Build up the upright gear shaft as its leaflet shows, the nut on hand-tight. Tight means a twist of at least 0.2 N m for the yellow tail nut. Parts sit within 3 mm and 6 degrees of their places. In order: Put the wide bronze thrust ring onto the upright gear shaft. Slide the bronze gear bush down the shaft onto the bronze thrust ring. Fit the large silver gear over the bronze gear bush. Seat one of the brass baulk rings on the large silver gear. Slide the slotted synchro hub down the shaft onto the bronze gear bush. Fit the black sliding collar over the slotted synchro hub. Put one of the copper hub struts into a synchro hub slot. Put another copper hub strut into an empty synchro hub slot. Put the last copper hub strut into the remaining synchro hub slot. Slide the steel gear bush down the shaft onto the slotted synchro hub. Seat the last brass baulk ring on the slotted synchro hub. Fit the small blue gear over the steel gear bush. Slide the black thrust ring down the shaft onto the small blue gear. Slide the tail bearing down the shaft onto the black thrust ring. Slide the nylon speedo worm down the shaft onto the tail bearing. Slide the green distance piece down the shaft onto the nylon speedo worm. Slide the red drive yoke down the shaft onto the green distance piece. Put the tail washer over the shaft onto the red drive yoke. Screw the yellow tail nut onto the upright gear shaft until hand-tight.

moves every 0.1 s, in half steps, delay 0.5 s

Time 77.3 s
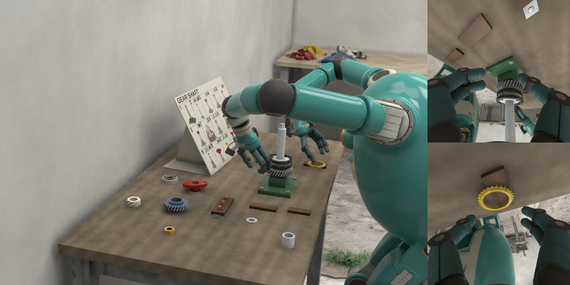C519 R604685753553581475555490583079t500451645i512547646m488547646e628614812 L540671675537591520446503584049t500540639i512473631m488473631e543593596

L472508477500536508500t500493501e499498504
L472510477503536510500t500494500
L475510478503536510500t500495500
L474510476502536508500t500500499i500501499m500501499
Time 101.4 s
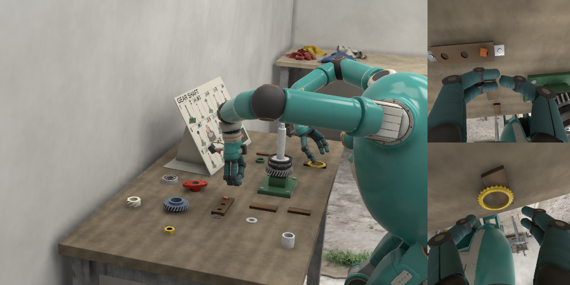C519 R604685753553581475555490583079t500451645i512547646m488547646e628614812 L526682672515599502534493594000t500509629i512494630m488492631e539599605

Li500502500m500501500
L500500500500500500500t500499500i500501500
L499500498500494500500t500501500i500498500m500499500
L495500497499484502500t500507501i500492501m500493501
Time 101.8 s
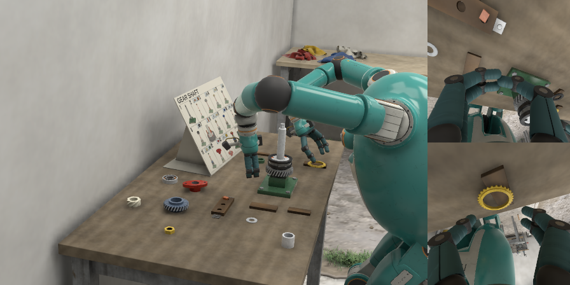C519 R604684753553581475555490583079t500451645i512547646m488547646e628614812 L537676676514599509489492599000t500506628i512496630m488495630e541592602

L490502495499470502500t500512501i500487500m500488501
L485504492497458503500t500512500i500487500m500488500
L483504491495448504500t500508500
L479504492495440504500
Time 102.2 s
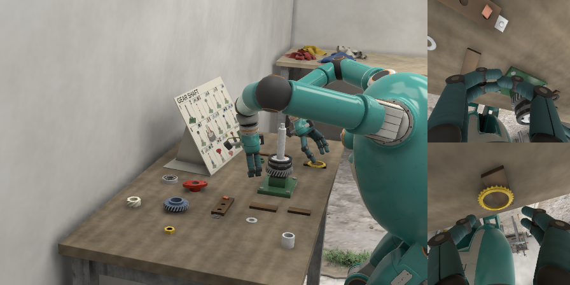C519 R604685753553581475555490583079t500451645i512547646m488547646e628614812 L537676676514599510486492599000t500506629i512497630m488495630e541592601

L478504490497436503500m500498500e506486498
L478504488494436502500
L478502490494436502500
L478504490494436502500
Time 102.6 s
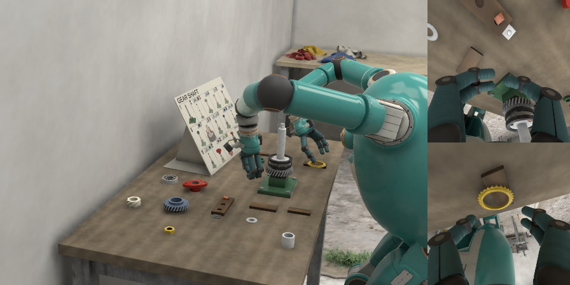C519 R604684753553581475555490583079t500451645i512547646m488547646e628614812 L535676675509599511461493592015t500517629i512485630m488485630e542591600

L478504490494436502500
L478504490494436500500
L478504490494436500500
L478504490493436498500e498492515
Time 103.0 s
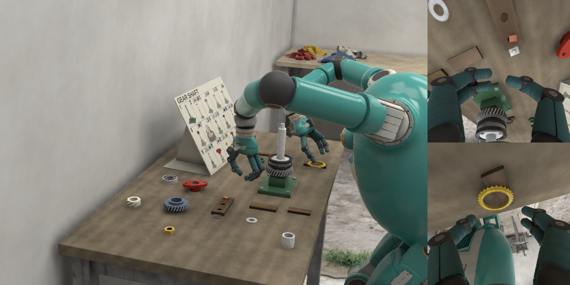C519 R604685753553581475555490583079t500451645i512547646m488547646e628615812 L530677673503599510423495564020t500520629i512482630m488482630e543589600

L479504492495436497500e498492515
L479504492495436497500e499494511
L478506490495440497500
L481508491497448497500
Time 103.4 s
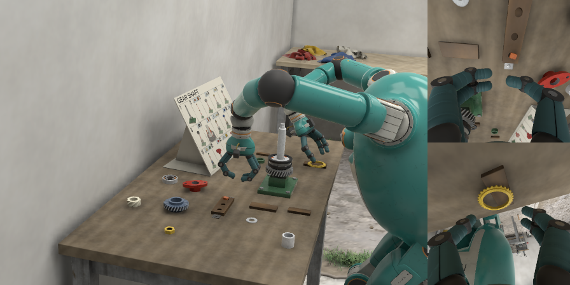C519 R604684753553581475555490583079t500451645i512547646m488547646e628615812 L525678670498600506402497520020t500520629i512482631m488482630e543588601

L488522493498464499500
L494540495498480501500
L498532499500492500500
L498514501
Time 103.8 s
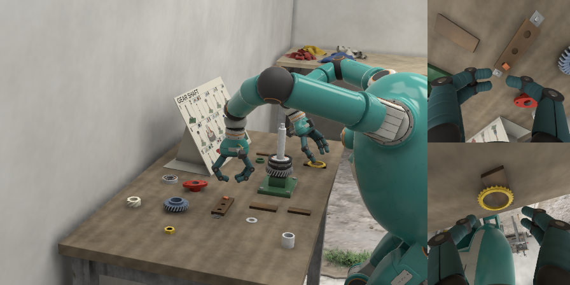C519 R604685753553581475555490583079t500451645i512547646m488547646e628614812 L520679668499600501404499472020t500520629i512482631m488482630e542587604

hold
hold
L502518499t500498500i500502500m500501500
L504536499500502500500i500501500
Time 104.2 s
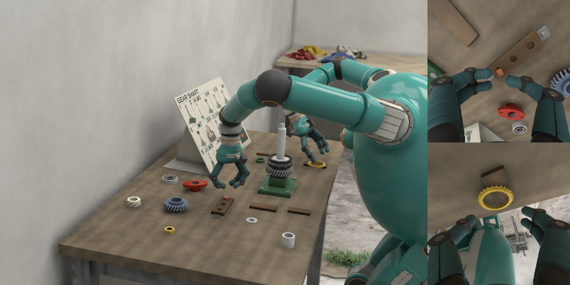C519 R604685753553581475555490583079t500451645i512547646m488547646e628615812 L518685667500600500413500450020t500520629i512482630m488482630e541589606

L501542498t500496498i500503499m500502499
L499536498t500499500i500501500m500501500
L502522499t500498499i500502499m500502499
Lt500498499i500502499
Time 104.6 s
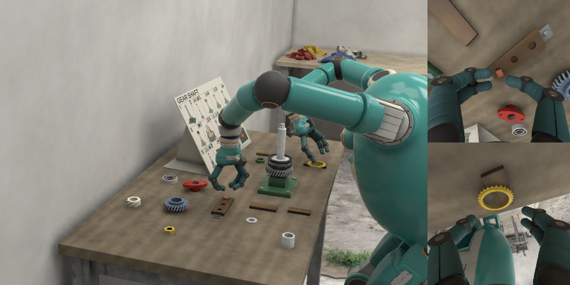C519 R604684753553581475555490583079t500451645i512547646m488547646e628615813 L517686667500600500413500450020t500520629i512482630m488482630e541590606

L500500500t500500501i500501500m500500501
Lt500499500i500501500m500501500
Lt500497501i500504501m500504501
Lt500496501
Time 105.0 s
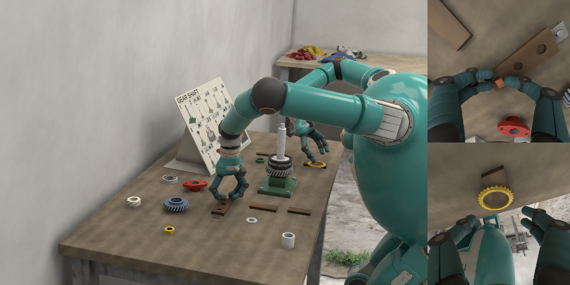C519 R604685753553581475555490583079t500451645i512547646m488547646e628615812 L518694667500600500413500451016t500517629i512484630m488483630e539595607

Lt500496501i500504501m500504501
Lt500496500i500505500m500505500
Lt500502500i500505500m500501500
Li500505500
Lt500500499i500500499m500501499
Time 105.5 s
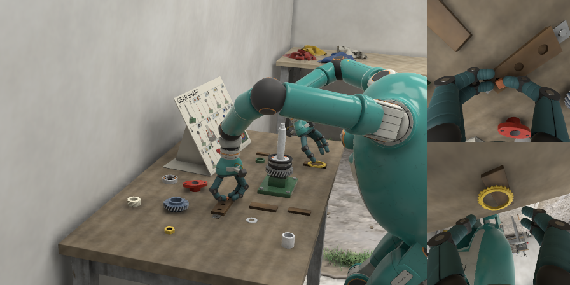C519 R604685753553581475555490583079t500451645i512547646m488547646e628615812 L518695667500600500413500451011t500514629i512487630m488486630e539595608

Lt500497499i500500499m500502499
Lt500495498i500501499m500504499
hold
Lm500504498
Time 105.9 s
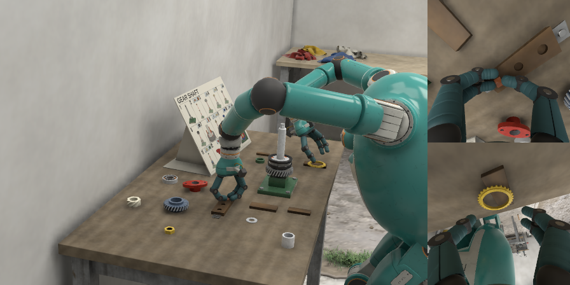C519 R604685753553581475555490583079t500451645i512547646m488547646e628615812 L518694667500600500413500451006t500513630i512492631m488488631e539595607

Lt500496498
Lm500504498
hold
L500498500
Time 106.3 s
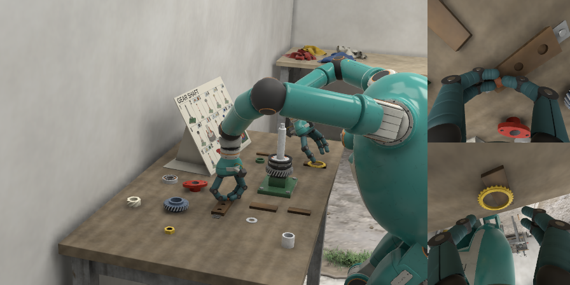C519 R604685753553581475555490583079t500451645i512547646m488547646e628615812 L518695667500600500413500451005t500513630i512493630m488489631e539595607

L501484502
L501470502499496498500
L499470504494484495500
L498480509491468490500e498488528
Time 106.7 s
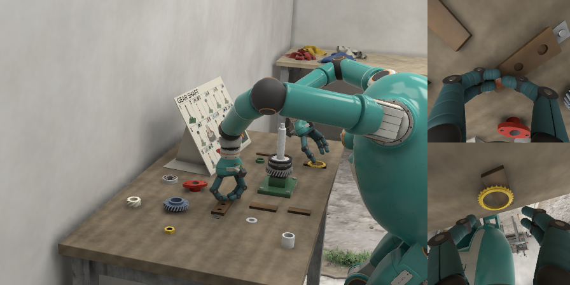C519 R604685753553581475555490583079t500451645i512547646m488547646e628615812 L518694667500600500413500451004t500513630i512494630m488489631e539595607

L498490513489454485500
L498496515488446483500
L498500515490444480500
L498500515491442478500
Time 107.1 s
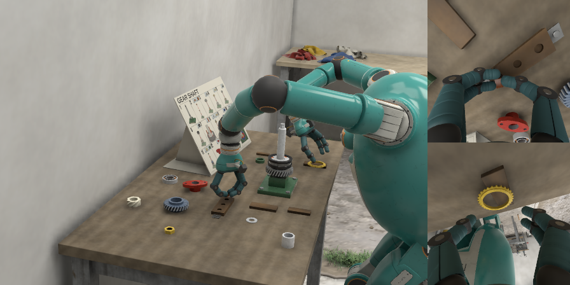C519 R604684753553581475555490583079t500451645i512547646m488547646e628615813 L518690667501600500414501448003t500512629i512494630m488489631e540593607

L498500513493442477500
L498498513497442478500
L498500513499444477500
L498500513501444477500
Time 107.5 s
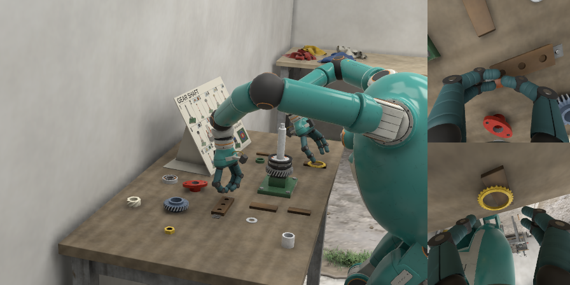C519 R604685753553581475555490583079t500451645i512547646m488547646e628614812 L518688670514599494438504422003t500512629i512494629m488489631e539593613

L499500511506442477500
L499500511508442479500
L501500510510442478500
L501502510513442479500
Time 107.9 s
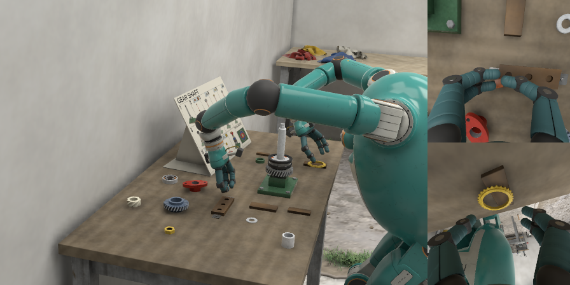C519 R604685753553581475555490583079t500451645i512547646m488547646e628614812 L518688673533594501479508403003t500512629i512494629m488489631e537598617

L501500510515442481500
L501500510516442483500
L503502510518442484500
L503500510519442488500
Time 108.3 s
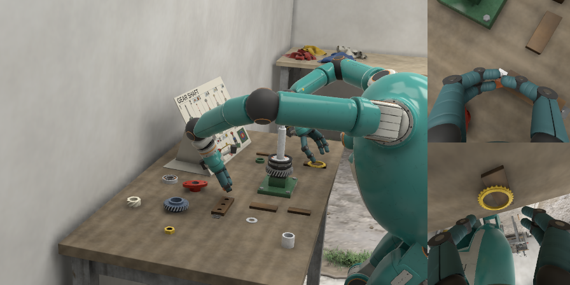C519 R604684753553581475555490583079t500451645i512547646m488547646e628614812 L518688676544587522525512404003t500512629i512494630m488489631e537603614

L503500510520444490500
L505500511522442491500e524502442
L506502513525442494500e524500449
L504502513524442497500e526520446
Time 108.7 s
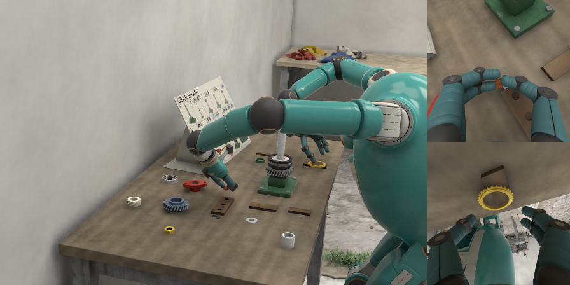C519 R604684753553581475555490583079t500451645i512547646m488547646e628614812 L518688679540576551566515426003t500512629i512494630m488489631e538606602

L503504511521448500500e527542446
L503500511520452502500e531560449
L503500511518456503500
L505504509516460504500
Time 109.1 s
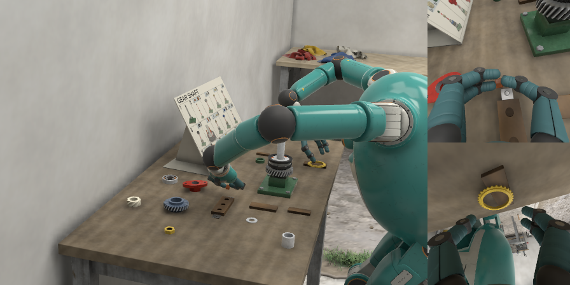C519 R604684753553581475555490583079t500451645i512547646m488547646e628614812 L519687682517563575592518464003t500512629i512494630m488489631e543608589

L505502509514460506500
L504502513515458508500
L505502517520450511500
L503502518521446513500e574664517
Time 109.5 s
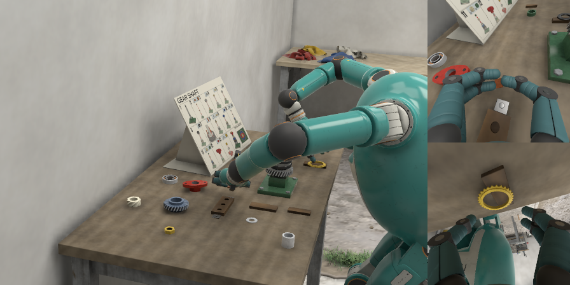C519 R604684753553581475555490583079t500451645i512547646m488547646e628614812 L519687685486551585598520504003t500512629i512494630m488489631e549615577

L502504514517448514500e574652538
L501514510512458513500e563616544
L502532506509474508500e552582534
L501536504t500498499m500503499e542552521
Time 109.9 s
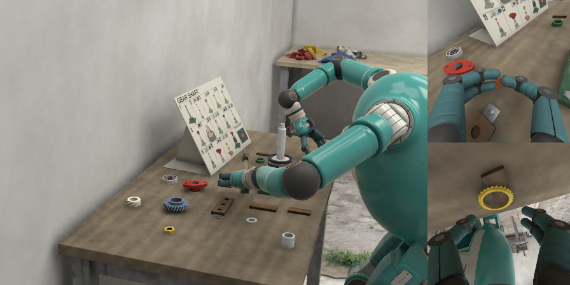C519 R604684753553581475555490583079t500451645i512547646m488547646e628614812 L519688687457540581590522536003t500512629i512494630m488489631e558637570

Lt500499500m500501500e524524510
L500504500500498500500t500501500i500498500m500499500
Lt500503500i500497500m500497500
L501502502500500500500t500504500i500496500m500496500
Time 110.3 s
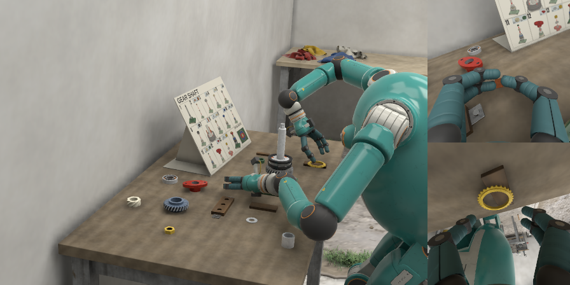C519 R604684753553581475555490583079t500451645i512547646m488547646e628614812 L519689689429526565570523567003t500512629i512494629m488489631e573668576

Lt500503500i500494500m500497500
L500500500i500495501m500499500
Li500496501
hold
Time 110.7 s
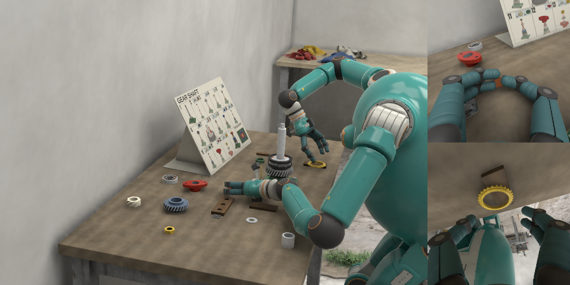C519 R604684753553581475555490583079t500451645i512547646m488547646e628614812 L519693689427525563568523570004t500512630i512494630m488488631e578675579

hold
L513484488500502500500t500503500i500496500m500498500
L525468478499506498500e491466465
L521464479494522494500t500502500
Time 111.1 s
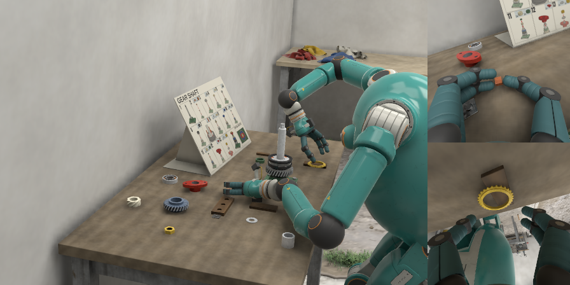C519 R604685753553581475555490583079t500451645i512547646m488547646e628614812 L519693689427525563568523570012t500515630i512488630m488485631e579675579

L509466489488538489500
L500470494483550486500
L495474497479554487500
L493478496484544490500
L493484496489532493500
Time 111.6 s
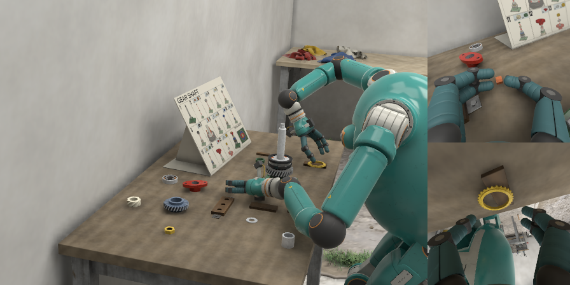C519 R604685753553581475555490583079t500451645i512547646m488547646e628614812 L522690687428526565570523568016t500517629i512485630m488484631e578671576

L496490499490526495500
L496488499491522497500
L498490501491522497500
L496490501491524497500
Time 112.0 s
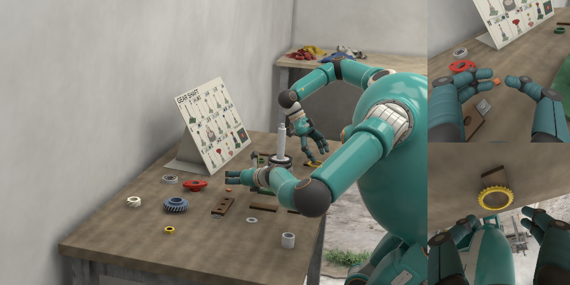C519 R604684753553581475555490583079t500451645i512547646m488547646e628614812 L524684686457540581590522537018t500518629i512483630m488483631e563643567

L494490502489524499500
L496492501489524499500
L498492499489524499500
L498494499487524500500e485442546
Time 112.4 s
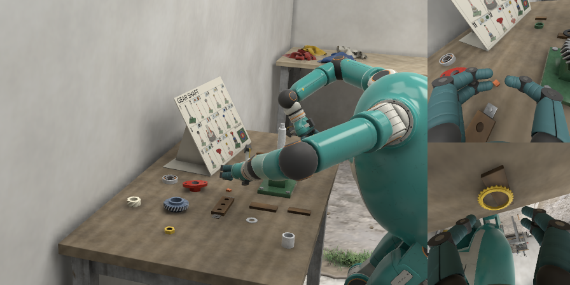C519 R604685753553581475555490583079t500451645i512547646m488547646e628614812 L523681686476547585597520516018t500518629i512483630m488483631e555622570

L496492501483534499500
L497492503477550501500
L493488504475558506500e481444598
L495494504473560508500e483468595
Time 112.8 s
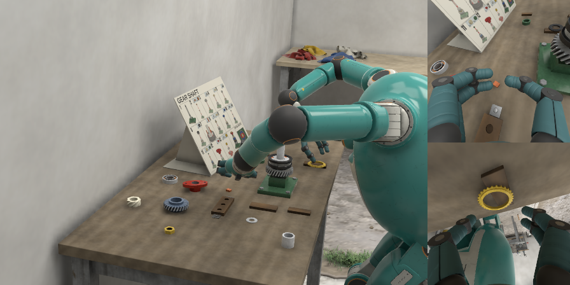C519 R604685753553581475555490583079t500451645i512547646m488547646e628614812 L523679686492554584598520497018t500518629i512483630m488483631e548603581

L497498503476560509500
L499502504476560511500e486500579
L498502507479560515500e488512564
L498506507480560517500e491514561
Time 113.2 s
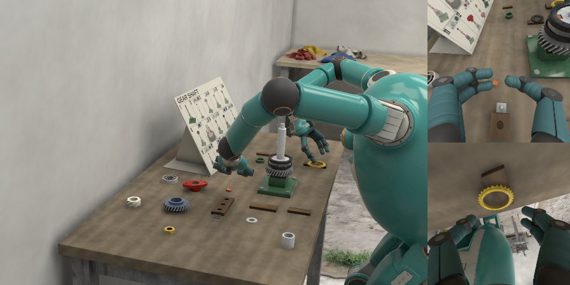C519 R604684753553581475555490583079t500451645i512547646m488547646e628615813 L523678686514563576593518469018t500518629i512483630m488483631e544589595

L499506504482560518500e494512556
L500504506485560521500
L501504504488560522500e501500544
L501504504490560524500e502500533
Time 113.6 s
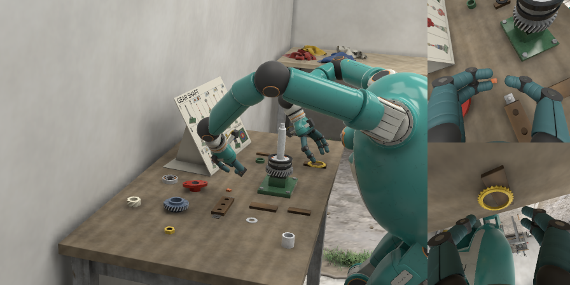C519 R604685753553581475555490583079t500451645i512547646m488547646e628614812 L522677686538578550568514428018t500518629i512483630m488483631e541585614

L501506504493558525500
L501504504495560526500
L501504504499560525500
L502506501501558525500
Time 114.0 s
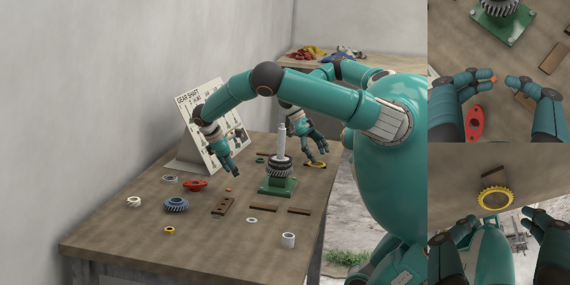C519 R604685753553581475555490583079t500451645i512547646m488547646e628615813 L522679687542588520527509404018t500518629i512483630m488483631e540587627

L502506499506558525500
L502506499508560525500
L502506499511560524500
L502506499513560521500e498492467
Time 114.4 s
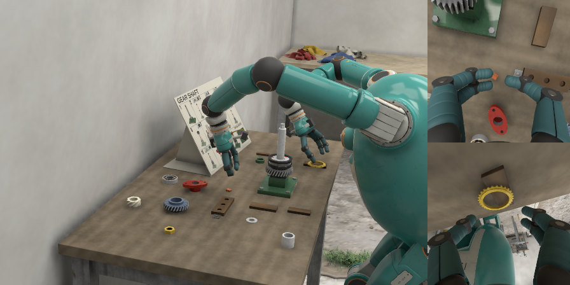C519 R604684753553581475555490583079t500451645i512547646m488547646e628615813 L522680687528596498479504402018t500518629i512483630m488483631e541585634

L500508500514556519500
L499512498515550516500
L501526498512536511500
L500538500506518506500
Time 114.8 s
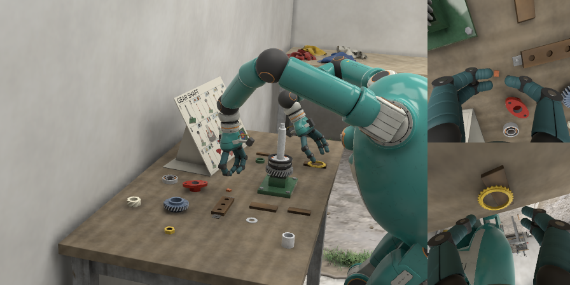C519 R604684753553581475555490583079t500451645i512547646m488547646e628615813 L522681687507600493438499421018t500518629i512483630m488483631e543580635

L500534500502506501500
L500514500
hold
hold
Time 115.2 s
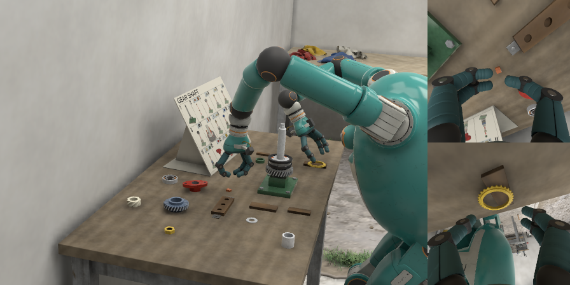C519 R604685753553581475555490583079t500451645i512547646m488547646e628614812 L522683687491599505411494454018t500518629i512483630m488483631e543578628

Rt500499500i500501500m500501500
Rt500495501i500506501m500506501
Rt500486502i500511502m500510502
Rt500479501i500521501m500520501
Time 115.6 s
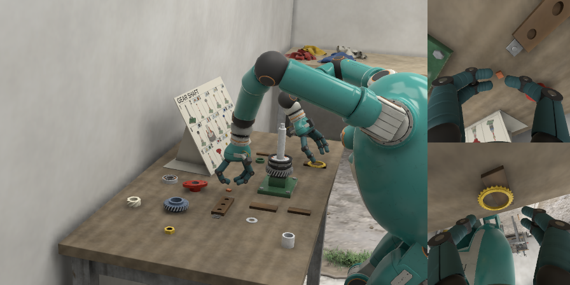C519 R604685753553581475555490583079t500451645i512547646m488547646e628614812 L522689687489599509408493462018t500518629i512483630m488483631e542581628

Rt500481500i500521500m500521499
Rt500487499i500515499
Rt500494499i500507499
Rt500499499
Rt500498499
